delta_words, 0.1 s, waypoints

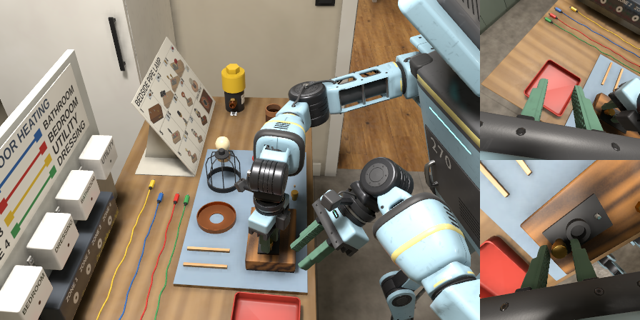R 35 841 703, 0 100 0, 51 0 86, 30. L 88 687 543, -69 71 -17, -24 0 97, 35. Base. Camera 927, -3 64 77, 100 4 0

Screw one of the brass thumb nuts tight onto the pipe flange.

R left 1 ccw 16 L down 1 B500500500
